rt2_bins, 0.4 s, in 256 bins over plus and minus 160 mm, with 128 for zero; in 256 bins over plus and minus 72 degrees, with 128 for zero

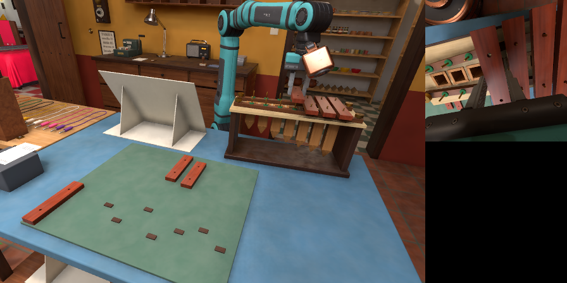R 563 218 1043, 0 0 -100, 20 98 0, 35. Base. Camera 1351 -55 1248, -88 -1 -47, -3 100 4

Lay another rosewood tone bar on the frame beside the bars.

0 127 128 120 128 128 128 184 128 128 128
